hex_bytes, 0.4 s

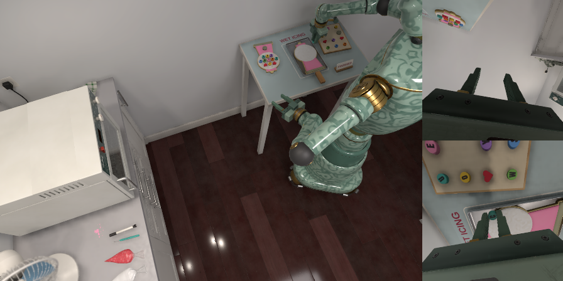R 512 1371 1273, 0 100 1, 36 1 -93, 18. L 239 1257 791, -63 19 76, -77 0 -64, 52. Base. Camera 1428, -7 91 42, 100 8 0

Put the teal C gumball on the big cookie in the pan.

3AA8F284A7FE7F48B1D86800800800800800800874800800800
